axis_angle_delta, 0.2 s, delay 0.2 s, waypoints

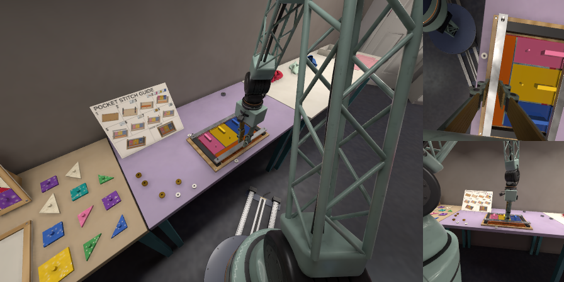R 578 -112 71, 0 0 -100, 91 42 0, 25. Base. Head -13 48. Camera 57 192 705, 66 -15 -74, -23 -97 0

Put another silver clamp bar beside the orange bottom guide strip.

position: 0.0 0.0 -0.3; rotation: -0.34 -0.49 -0.80 0.4; gripper: 0.1
base: 0.0 0.0 0.0
head: 0.4 0.1
